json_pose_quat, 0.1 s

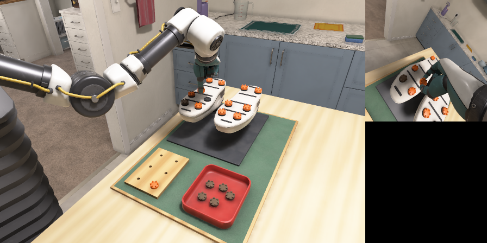R 627 -296 1058, -1 1 -100, 75 66 0, 10, tips 15 29 124, 16 63 125, 7 45 63, -10 43 56, -22 41 51. Base. Camera 66 -824 1445, 55 62 -56, 73 -69 -4
{"arm": {"position": [0.627, -0.296, 1.058], "rotation": [0.006, -0.415, -0.910, -0.001], "gripper": 0.010, "thumb": [0.015, 0.029, 0.124], "index": [0.016, 0.063, 0.125], "middle": [0.007, 0.045, 0.063], "ring": [-0.010, 0.043, 0.056], "little": [-0.022, 0.041, 0.051]}, "base": [0.000, 0.000, 0.000]}

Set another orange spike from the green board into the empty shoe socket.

{"arm": {"position": [0.654, -0.296, 1.052], "rotation": [0.000, -0.378, -0.926, 0.001], "gripper": 0.000, "thumb": [0.016, 0.040, 0.121], "index": [0.017, 0.054, 0.122], "ring": [-0.010, 0.042, 0.056], "little": [-0.021, 0.041, 0.051]}}
